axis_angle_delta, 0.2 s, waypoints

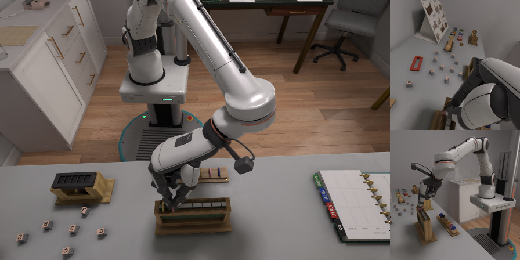R 701 201 156, 35 -8 -93, -6 -100 6, 0, tips 22 59 176, 24 72 178, 9 61 100, -14 57 89, -30 56 80. Camera 888 264 657, -63 -3 -78, -4 100 0

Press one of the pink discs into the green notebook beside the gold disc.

position: -0.2 0.0 -1.5; rotation: -0.03 0.99 -0.15 0.3; thumb: 0.0 0.5 -0.2; index: 0.1 -0.6 -0.2; middle: 0.0 0.1 -0.2; ring: 0.0 0.1 -0.3; little: 0.0 0.1 -0.3
